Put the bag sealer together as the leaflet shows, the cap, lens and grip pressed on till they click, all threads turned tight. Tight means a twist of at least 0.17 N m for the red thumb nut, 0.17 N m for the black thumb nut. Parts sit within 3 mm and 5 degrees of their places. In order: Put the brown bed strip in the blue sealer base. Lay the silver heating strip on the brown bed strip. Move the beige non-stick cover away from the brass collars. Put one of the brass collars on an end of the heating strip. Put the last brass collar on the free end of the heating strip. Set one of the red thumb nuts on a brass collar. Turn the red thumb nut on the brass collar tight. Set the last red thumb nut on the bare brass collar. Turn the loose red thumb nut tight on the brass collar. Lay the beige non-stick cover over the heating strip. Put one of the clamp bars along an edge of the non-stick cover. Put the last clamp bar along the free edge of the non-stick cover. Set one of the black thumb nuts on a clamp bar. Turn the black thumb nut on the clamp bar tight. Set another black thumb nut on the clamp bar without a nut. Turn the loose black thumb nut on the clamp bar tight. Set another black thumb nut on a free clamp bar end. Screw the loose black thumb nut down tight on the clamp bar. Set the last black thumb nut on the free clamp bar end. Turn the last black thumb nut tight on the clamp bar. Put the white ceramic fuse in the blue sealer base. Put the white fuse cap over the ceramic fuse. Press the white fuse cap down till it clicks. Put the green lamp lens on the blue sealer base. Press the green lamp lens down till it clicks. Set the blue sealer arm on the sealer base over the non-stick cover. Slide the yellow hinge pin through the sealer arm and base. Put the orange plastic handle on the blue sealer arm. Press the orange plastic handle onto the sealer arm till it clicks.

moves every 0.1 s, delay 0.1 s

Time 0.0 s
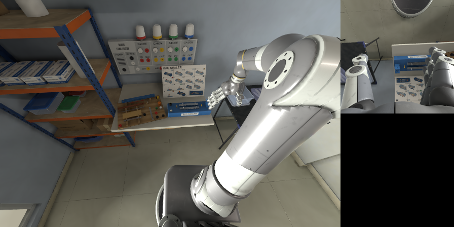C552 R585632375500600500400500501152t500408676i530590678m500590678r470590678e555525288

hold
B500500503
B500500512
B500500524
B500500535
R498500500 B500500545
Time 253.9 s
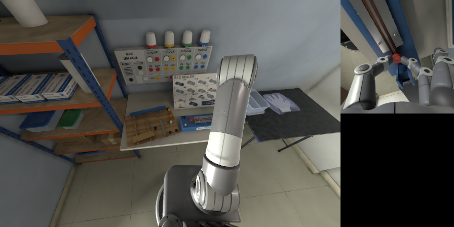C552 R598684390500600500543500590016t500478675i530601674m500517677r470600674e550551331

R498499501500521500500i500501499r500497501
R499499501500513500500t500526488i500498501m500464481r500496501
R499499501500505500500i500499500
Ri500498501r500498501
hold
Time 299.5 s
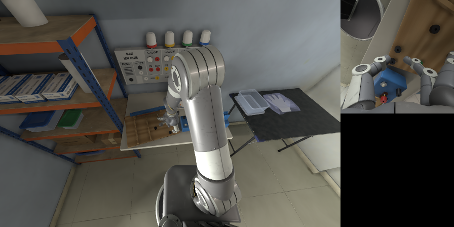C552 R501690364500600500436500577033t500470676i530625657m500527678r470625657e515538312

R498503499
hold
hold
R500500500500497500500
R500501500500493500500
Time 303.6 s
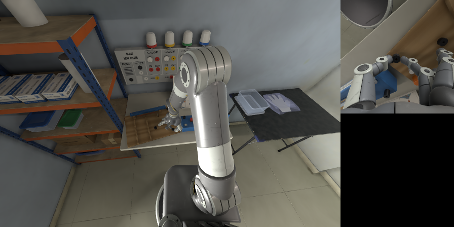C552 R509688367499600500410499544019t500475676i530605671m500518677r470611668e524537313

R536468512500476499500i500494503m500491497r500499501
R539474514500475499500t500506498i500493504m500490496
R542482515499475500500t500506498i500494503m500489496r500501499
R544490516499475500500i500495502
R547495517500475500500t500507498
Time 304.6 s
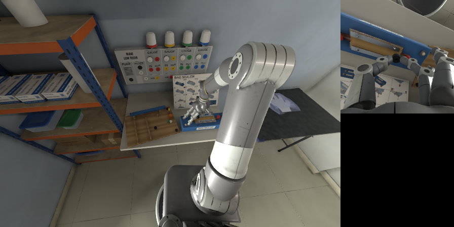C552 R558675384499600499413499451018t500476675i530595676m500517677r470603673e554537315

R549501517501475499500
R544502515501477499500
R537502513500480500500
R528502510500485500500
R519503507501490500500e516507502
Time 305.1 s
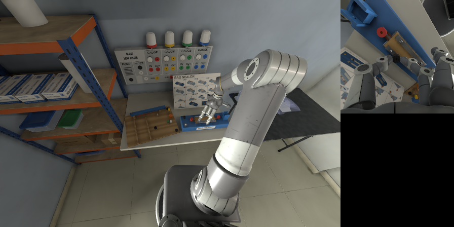C552 R581677392499600499440498420018t500476675i530595676m500517677r470603673e568544318

R510502503501494499500e511504500
hold
Rt500505499m500490497r500505497
Rt500503500i500501499m500494498r500506496
Rt500502500i500506497m500495498r500508495
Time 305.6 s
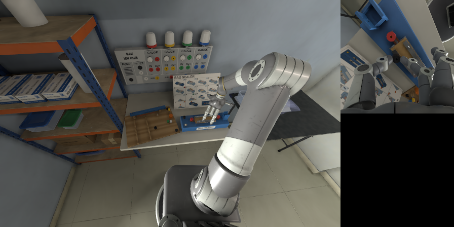C552 R583677393500600499444500417019t500475676i530595676m500517677r470605672e571545318

R500501500500499500500i500508496r500507495
R499503500500498500500i500509496r500507495e505502499
R499505500500497500500i500506497r500506496e508503499
R499507499501496500500e508503500
R498507499501496500500i500502498e507503500
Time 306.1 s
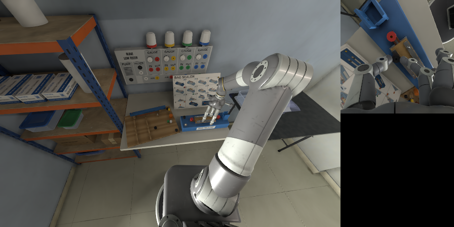C552 R583679393500600500448500414019t500475676i530605671m500517677r470612667e573546318

R499506499e507504501
R500505500e506504500
Re506503500
R500501501
Rt500504499i500500501m500494498
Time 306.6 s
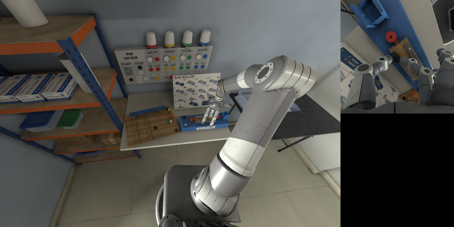C552 R583681393500600500450500414019t500475676i530606670m500517677r470614666e577547318

Rt500503499m500495499
Rt500504499i500499501m500494498
Ri500497502m500493498r500499501
Rt500502499i500499500m500496499
Rt500499500i500501499m500500499r500499500
Rt500498500m500502500r500501499
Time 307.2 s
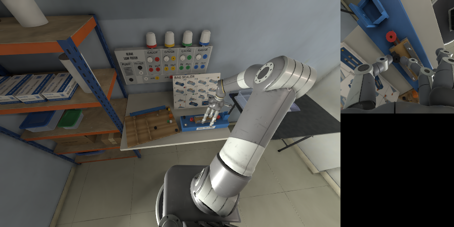C552 R583681393500600500450500414020t500475676i530605671m500518677r470612668e576547318

Rt500497500m500503500
Rt500497500r500504497
Rt500498500m500502500
Ri500506496m500503500r500506496
Ri500511493m500503501r500509493
Rt500501500i500514490m500503501r500507495
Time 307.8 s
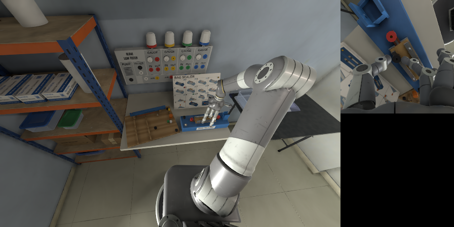C552 R583682393500600500450500414027t500472676i530609668m500522677r470613667e576548318

Rt500502500i500513490m500501501r500510491
Rt500506499m500496500
Rt500503499m500497499
Rt500507498i500497502m500490497r500503497
Rt500503499i500501500m500497499r500505495
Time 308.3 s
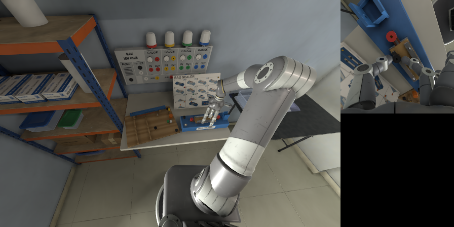C552 R583682393500600500450500414022t500475676i530624657m500521677r470619662e577548318

Rt500508498i500496503m500490497r500503497
Rt500512496i500494505m500483494r500499500
Rt500514495i500492506m500481493r500496503
Rt500514495i500492506m500481493r500495504
R500500499500503500500i500492506r500497502
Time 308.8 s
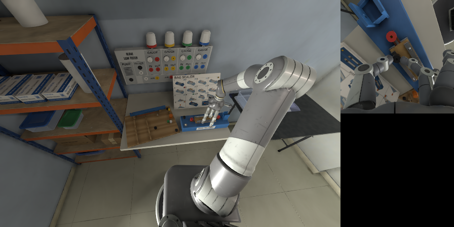C552 R583682393500600500450500414017t500477675i530615664m500518677r470611668e577548318

R500501499500509500500t500514495i500492505r500498501
R500501500500522500500i500492505r500498501
R500501500500539500500i500492505r500496502
R500501499500548500500i500492505m500482493r500494503
R500501499500550501500i500492504r500494503
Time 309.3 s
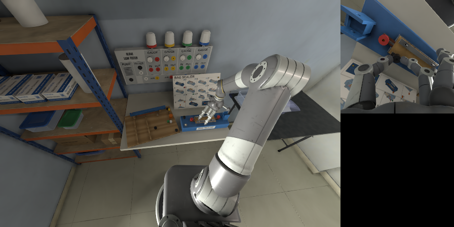C552 R583682393500600501412501453017t500477675i530603672m500518677r470605671e572546320

R500501499500550501500i500492504r500494503
R500501499499550500500i500494503r500494503
R500501498499550500500r500494503
R500501498500551500500
R500501498500551500500t500513496m500483493r500496501
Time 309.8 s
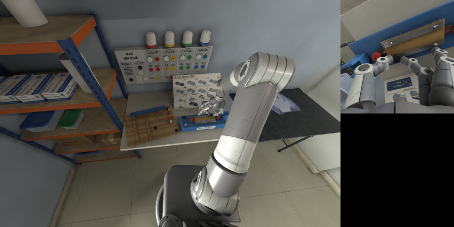C552 R583682393500600501412500547017t500478675i530595676m500518677r470597675e563546323

R499501498499550500500
R499501498499550501500t500511496m500483493
R499501498500550501500m500484494
R498501498500550500500t500510496
R498501498500551500500m500485494
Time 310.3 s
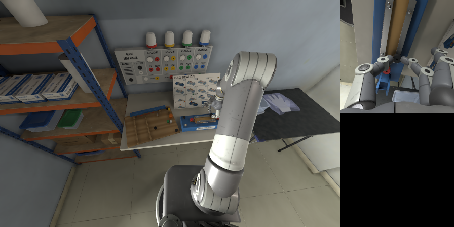C552 R583682393500600500489500599017t500478675i530595676m500519677r470594676e554546326

R498501498500551500500t500509497
R498501498499550500500m500484494
R498501499499550501500t500504499m500492498
R498501499500550501500t500499500m500499500e479506507
R499500500500522500500t500498500m500501500
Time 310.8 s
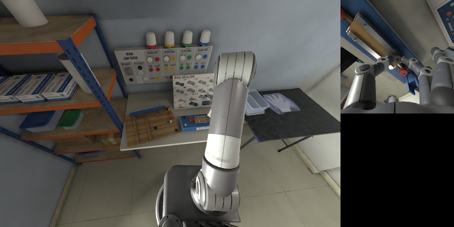C552 R583682393500600500577500564019t500478675i530595676m500521678r470594676e544548329

R499500501500479499500t500497500m500502500
R500500502500454500500t500496500m500503500
R501499501500448500500t500496500i500504498r500504498
R500499500500447500500
R499500500500447500500i500505498r500505498
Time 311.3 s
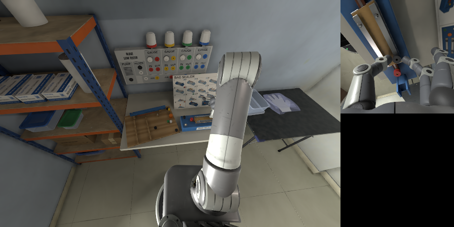C552 R583681393500600500513500599027t500473675i530597675m500524678r470597675e552546327

R501500500500447500500t500499500i500514492m500501500r500513493
R501500500500448500500i500518489r500515491
R500500500500448500500t500499500i500516489m500501500r500516490
R500499499500448500500i500514490m500501500r500512492
R500498499500448500500i500509492r500509494
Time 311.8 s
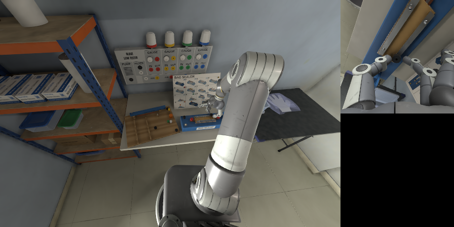C552 R583681393500600500422500562030t500472676i530618662m500525678r470616664e562546323

R500498500500447500500i500506495r500507495
R500499500500448500500i500502498r500506495
R500500500500448500500i500505496
R500501500500448500500
R500501500500448500500i500503497m500499500
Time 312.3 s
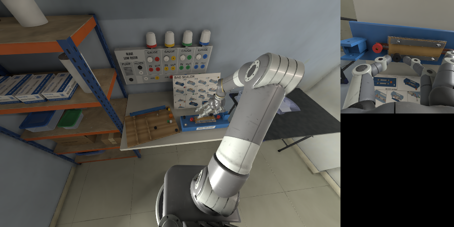C552 R583681393500600500406500465030t500472676i530624658m500526678r470624657e572546320

R500501500500448500500t500504500m500495500
R500502500500448500500r500501500
R500502500500476500500t500504500m500495500
R500501500500520500500t500499500m500499500e490497504
R500499500500546500500t500503499i500498502m500493498r500497502
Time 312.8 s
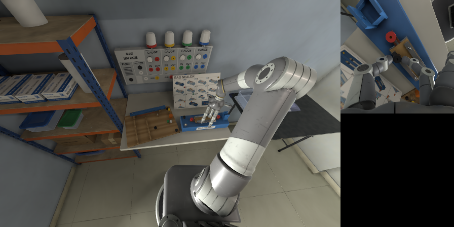C552 R583682393500600500434500425023t500475675i530625657m500522678r470625657e575548319

R499499501500553500500t500508497i500493506m500485494r500494505
R500500500500554500500t500514495i500493506m500478491r500493506
R501500500500553500500i500492506r500492506
R500499500500552500500i500492506r500492506
R500499500500552500500t500512496i500492506r500492506
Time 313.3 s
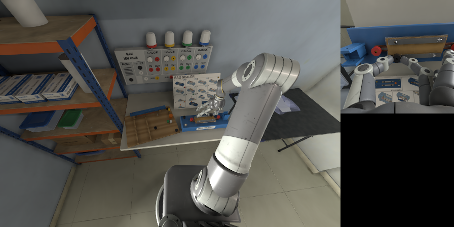C552 R583682393500600500402500518017t500477675i530615664m500518677r470615665e566546322

R500500500500552500500i500492505r500492505
R500500500500552500500i500492505r500492505
R500500499500552500500i500492505r500492505
R499500499500553500500i500492505r500492505
R499500499500553500500i500492505r500492504
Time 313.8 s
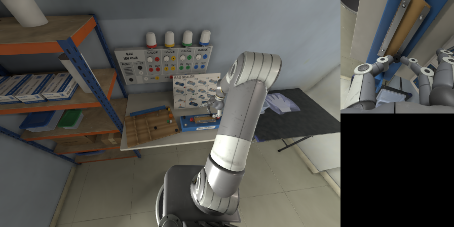C552 R583682393500600500465500594017t500478675i530603672m500518677r470603672e557546325

R499500500500552500500
R499500500500552501500i500497501r500496502
R498499500500552501500m500482493r500496502
R498499500500552500500t500506498i500501500m500491497r500499500
R498500500500552500500t500499500m500499500r500502499e476505507
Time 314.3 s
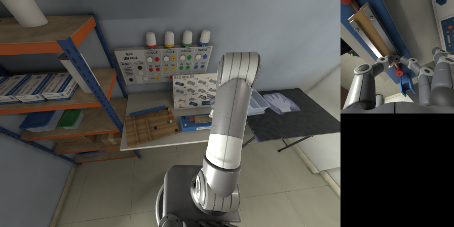C552 R583682393500600500562500579017t500478675i530598675m500518677r470596676e547547328

R498500500500538500500t500498500i500501500m500501500r500503499
R498500501500516500500t500497500m500502500
Rt500497500m500502499
R500500500500500500500
Rt500499500
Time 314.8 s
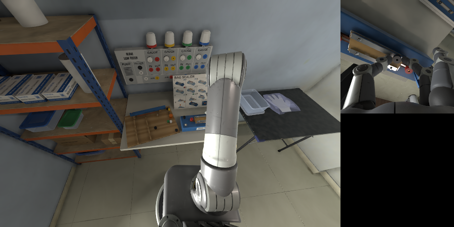C552 R583682394500600500585500553024t500474675i530599675m500522677r470599675e542549330

Ri500505497m500502500r500504497
R500500499500485500500t500499501i500513492m500503501r500514491
R500500499500463500500i500514491m500503501r500516490
R501500499500451500500t500498501i500514491r500516490
R501500499500448500500i500512491r500512492
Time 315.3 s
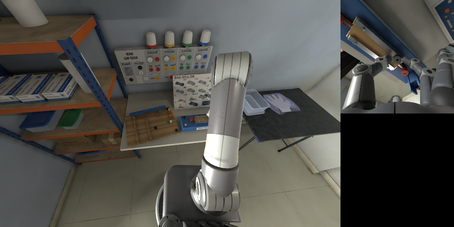C552 R583682393500600500551500586029t500473676i530613666m500525678r470615665e547547328

R501500500500448500500i500511491m500501500r500509493
R500500500500448500500r500505495
R500500500500447500500r500503497
R500500500500447500500r500504496
R500499500500448500500i500501499r500503497
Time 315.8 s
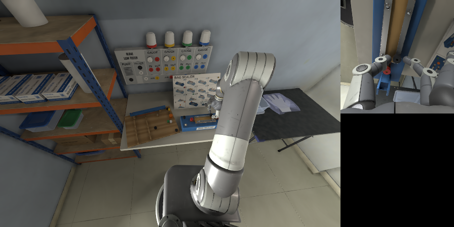C552 R583682393500600500453500588030t500472676i530624658m500526678r470621660e558546325

R500499500500448500500r500503497
R500499500500448500500
R500498500500448500500r500503497
R500498500500448500500
R501499499500448500500r500503497
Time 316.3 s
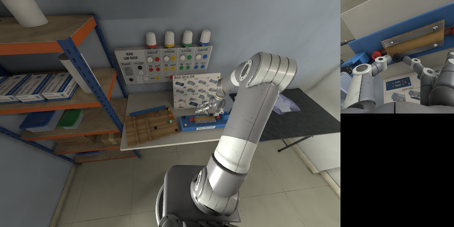C552 R583681393500600500400500505030t500472676i530625657m500526678r470619662e568546321

R500501500500448500500r500503497
R500502500500448500500t500501500r500506494
R500502500500448500500t500505500m500495500
R500501500500448500500e512504497
R500501500500477500500t500505500
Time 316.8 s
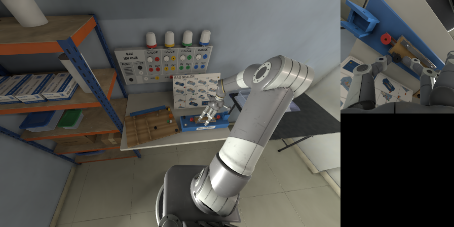C552 R583681393500600500443500418024t500475676i530625657m500523678r470619662e576548319

R499501500500521500500t500502499m500497499
R499500500500547500500t500506498i500496504m500490497r500504497
R500500500500553500500t500511496i500493506m500483494r500499500
R501500500500554500500t500514495i500493506m500480492r500495504
R501499500500554500500i500492506r500492506
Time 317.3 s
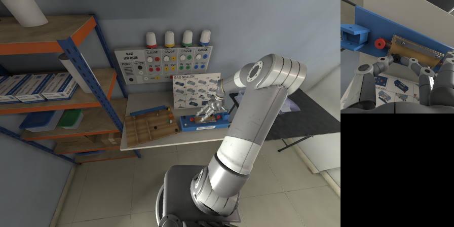C552 R583682393500600500402500479018t500478675i530619662m500519677r470618663e570547321

R500499499500553500500t500514495i500492506m500480492r500492506
R500499499500553500500t500513495i500492506m500481492r500492505
R500500499500554500500i500492505m500481493r500492505
R499500500500554500500t500512496i500492505m500482493r500492505
R499499500500553500500i500493504r500492505
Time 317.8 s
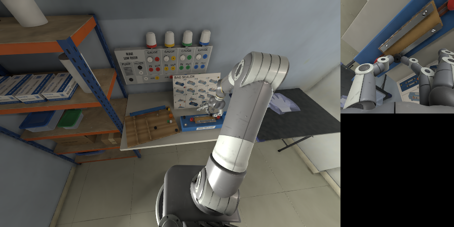C552 R583682393500600500433500574017t500479675i530607670m500519677r470606671e560546324

R499499500500553500500t500511496i500493504m500483493
R499500499500553500500i500494503m500484494
R499500500500553500500i500495503
R499499500500553501500t500510496i500496502m500485494
R499499500500553501500t500509497i500497501m500486495
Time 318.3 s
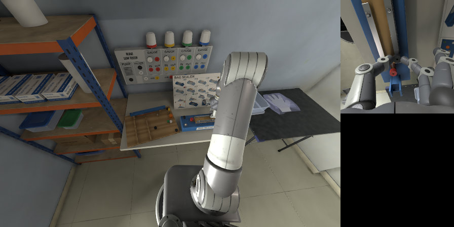C552 R583682393500600500530500595017t500478675i530599675m500519677r470600675e551547327

R499500500500553500500t500505499i500499500m500493498
R499499500500553500500t500499500i500502499m500500501e476505508
R499499500500524500500t500498500i500503499m500501500
R499500500500480500500t500497499m500502499
R501500500500453500500t500496500m500503499
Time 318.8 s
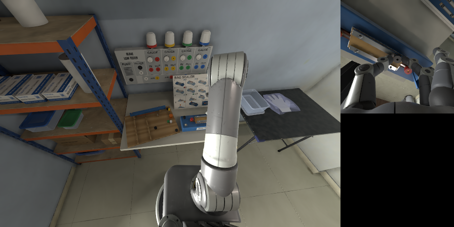C552 R583682393500600500572500569022t500477675i530600674m500522678r470600675e545548329

R501500500500446500500
R500500500500446500500i500501499r500502499
R500500500500446500500t500498500i500509495m500501500r500509494
R500500499500447500500i500515490m500501500r500514491
R500500500500447500500i500516490m500501500r500514490
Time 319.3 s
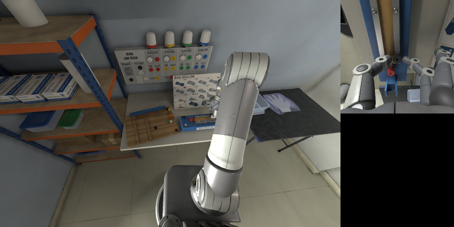C552 R583682393500600500476500597028t500473676i530608670m500525678r470607670e555546326

R500500500500447500500t500499500i500514490m500501500r500515489
R501499500500447500500i500510492r500511491
R500498500500447500500i500506495r500508494
R500498500500447500500i500503497
R500499500500447500500i500504496r500502498
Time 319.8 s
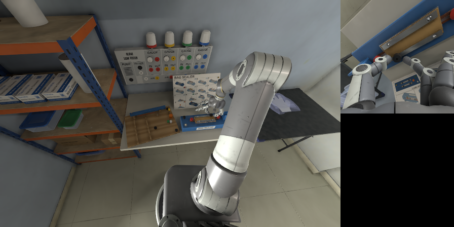C552 R583681393500600500404500528030t500472676i530622660m500525678r470624658e565546322

R500500500500447500500
R500500499500447500500i500504496
R500501499500447500500i500503497
R500502500500447500500t500504500m500496500
R500502501500448500500
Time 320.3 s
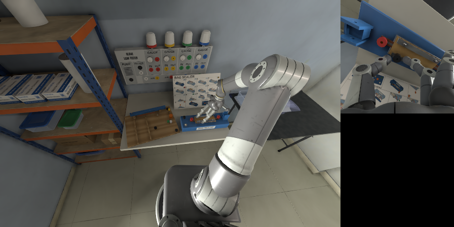C552 R583682393500600500428500431029t500473676i530621661m500525678r470624657e575547319

R500501500500476500500t500504500i500504496
R500500500500520501500t500500501m500499500
R500500500500546500500t500504499i500503497m500493498r500498502
R500500500500552500500t500510497i500499500m500485495r500494505e480496506
R500500500500553500500t500514495i500496503m500479492r500493506
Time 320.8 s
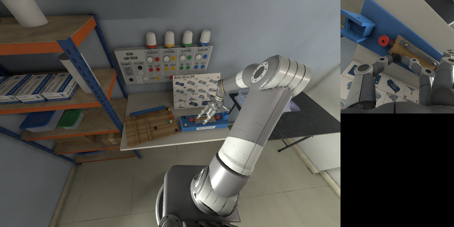C552 R583682393500600500409500458019t500477675i530618663m500520677r470622659e572547320

R500499501500553500500i500494504r500492506
R500499500500552500500t500513495i500496503m500480492r500492506
R500499500500552500500i500498502r500492506
R500499500500553500500t500513495r500492505
R500500500500553500500i500500499r500492505
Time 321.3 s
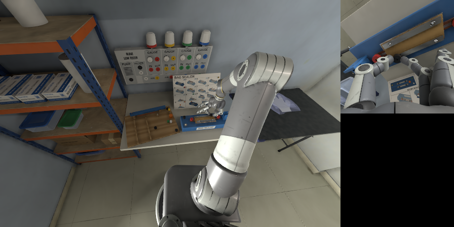C552 R583682393500600500417500556017t500478675i530609670m500519677r470610668e563546323

R500500500500552500500i500499500r500492505
R500499500500552500500i500496502r500492505
R500499500500553500500i500492504r500492504
R500500500500552500500i500492504r500493503
R500499499500552500500i500493504r500494502
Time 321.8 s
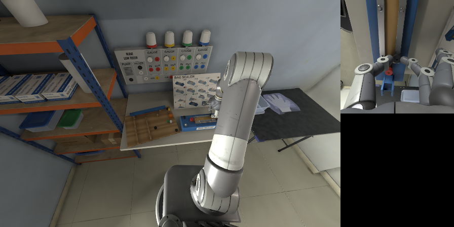C552 R583682393500600500505500600017t500478675i530601673m500519677r470598675e553546326

R500499499500552500500i500494503m500482493r500497502
R500500500500552500500t500506498i500499501m500491497r500500501
R500499500500552500500t500499500i500503498m500499500r500503499e478505507
R500499500500538500500t500498500m500501500
R499500500500516500500t500497500m500502500
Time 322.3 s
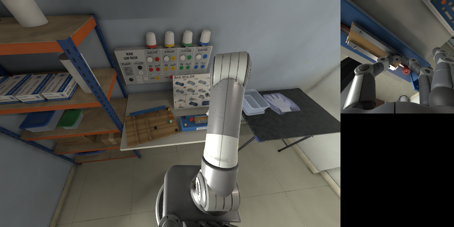C552 R583682393500600500583500556020t500477675i530600674m500520678r470598675e543548330

Rt500497500m500503500
R500500499500500500500m500502499
hold
Rt500499500i500504498m500501500r500505497
R501500500500485500500t500499500i500509495m500501500r500510495
R501500500500464500500t500499500i500514491m500502501r500516490
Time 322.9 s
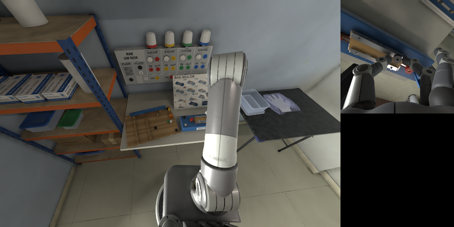C552 R583682393500600500583500556026t500474676i530603672m500523677r470601673e544548329

R500499500500451500500t500499500i500515490m500502501r500516489
R500500500500447500500t500499500i500513490m500502501r500514489
R500500500500447500500i500509493r500510492
R500500500500448500500t500499500i500506495r500507495
R500500499500448500500
